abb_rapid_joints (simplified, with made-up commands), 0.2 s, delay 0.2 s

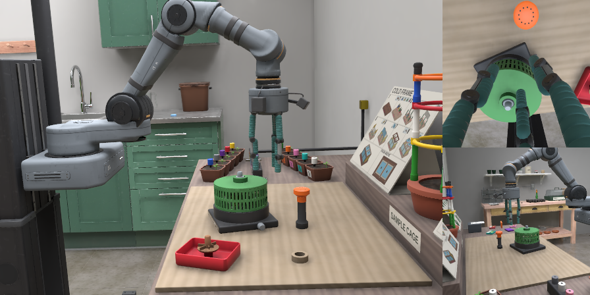R joints -10 21 27 94 -19 70 117, 586 -40 175, -1 0 -100, 55 -84 0, 55. Torso joints 744. Base. Camera 514 -1223 439, -4 98 -18, 100 4 -4
MoveAbsJ [-10.3,20.6,27.3,93.8,-19.4,69.8,117.5], v10, fine, tool0;
g_MoveTo 54.8;
Set_torso [744.0];
Set_base [0.0,0.0,0.0];

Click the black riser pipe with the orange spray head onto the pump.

MoveAbsJ [-5.8,16.3,42.9,72.3,-21.6,76.1,118.8], v500, fine, tool0;
Set_base [0.0,-0.1,0.0];
